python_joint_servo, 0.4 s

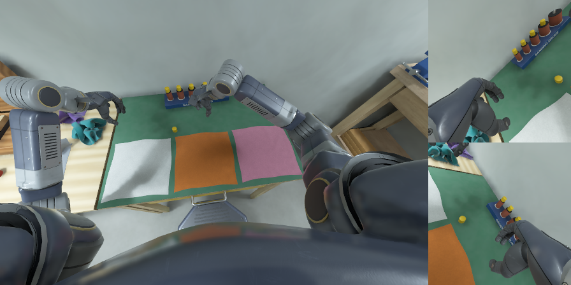R joints 26 61 -67 100 45 -82 28, 506 -23 942, -1 0 -100, 86 52 -1, 39, tips 15 20 125, 23 74 125, 6 75 125, -10 40 66, -21 39 59. L joints 62 53 -53 106 50 -93 7, 496 301 972, 0 0 -100, -99 17 0, 40, tips 15 -19 124, 24 -74 126, 6 -74 125, -10 -40 66, -21 -39 60. Torso joints 551. Base. Head -8 61. Camera 99 -9 1394, 48 -7 -87, -14 -99 0
right.servo_j([0.454, 1.064, -1.178, 1.742, 0.779, -1.434, 0.490])
right.gripper.move(0.039)
right.move_thumb(0.015, 0.020, 0.125)
right.move_index(0.023, 0.074, 0.125)
right.move_middle(0.006, 0.075, 0.125)
right.move_ring(-0.010, 0.040, 0.066)
right.move_little(-0.021, 0.039, 0.059)
left.servo_j([1.078, 0.926, -0.918, 1.855, 0.866, -1.615, 0.123])
left.gripper.move(0.040)
left.move_thumb(0.015, -0.019, 0.124)
left.move_index(0.024, -0.074, 0.126)
left.move_middle(0.006, -0.074, 0.125)
left.move_ring(-0.010, -0.040, 0.066)
left.move_little(-0.021, -0.039, 0.060)
torso.move(0.551)
base.move(0.000, 0.000, 0.000)
head.move(-0.142, 1.060)

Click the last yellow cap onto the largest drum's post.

right.servo_j([0.203, 1.094, -1.192, 1.596, 0.690, -1.395, 0.622])
right.gripper.move(0.040)
right.move_thumb(0.015, 0.019, 0.125)
right.move_middle(0.007, 0.075, 0.125)
right.move_little(-0.022, 0.039, 0.059)
left.servo_j([1.079, 0.924, -0.919, 1.855, 0.866, -1.614, 0.122])
left.gripper.move(0.041)
